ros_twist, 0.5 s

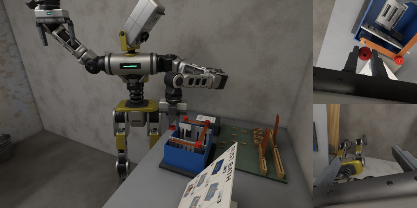R 314 -255 564, 0 0 -100, 0 -100 0, 110. L 421 222 219, 0 0 -100, 16 99 0, 26. Base. Camera 1059 177 601, -92 -4 -39, -3 100 -2

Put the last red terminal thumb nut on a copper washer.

right_twist: {linear: {x: 0.000, y: 0.000, z: 0.000}, angular: {x: 0.00, y: 0.00, z: 0.00}}
right_gripper: {position: 0.110}
left_twist: {linear: {x: 0.000, y: -0.001, z: -0.029}, angular: {x: 0.00, y: 0.00, z: 0.01}}
left_gripper: {position: 0.000}
cmd_vel: {linear: {x: 0.000, y: 0.000}, angular: {z: 0.000}}
